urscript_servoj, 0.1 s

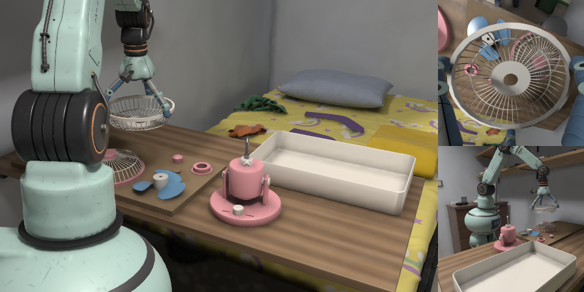R joints -1 23 102 1 47 -57, 485 11 210, 2 1 -100, 54 84 2, 142, tips 0 -101 134, 87 49 135, -86 49 135. Torso joints 291. Base. Camera -675 -297 628, 91 7 -41, 8 -100 0
servoj([-0.0169, 0.3974, 1.7854, 0.0116, 0.8194, -0.9889])
rq_move(0)
set_thumb([0.000, -0.101, 0.134])
set_index([0.087, 0.049, 0.135])
set_middle([-0.086, 0.049, 0.135])
set_torso([0.291])
set_base([0.000, 0.000, 0.0000])

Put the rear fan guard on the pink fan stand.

servoj([0.0803, 0.3388, 1.8403, 0.0249, 0.8336, -1.1553])
set_thumb([0.000, -0.091, 0.139])
set_index([0.069, 0.040, 0.145])
set_middle([-0.069, 0.042, 0.144])
